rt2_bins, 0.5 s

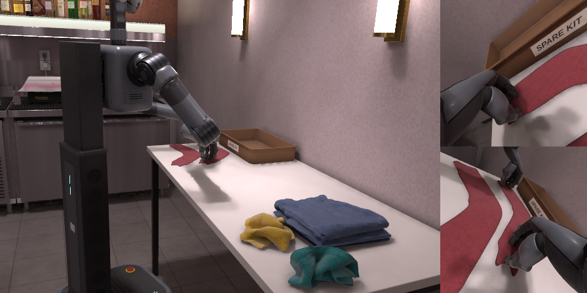R 485 -35 823, 1 0 -100, 91 40 1, 25, tips 17 26 124, 25 68 124, 6 68 125, -14 68 121. L 670 204 824, 1 0 -100, -99 17 -1, 24, tips 17 -27 124, 25 -68 125, 6 -67 125, -14 -67 121. Base. Camera -701 -1486 1367, 64 73 -25, 76 -65 4

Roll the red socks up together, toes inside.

0 128 128 122 128 128 128 187 128 128 128 128 128 128 128 128 128 128 128 128 128 128 123 128 128 128 190 128 128 128 128 128 128 128 128 128 128 128 128 128 128 128
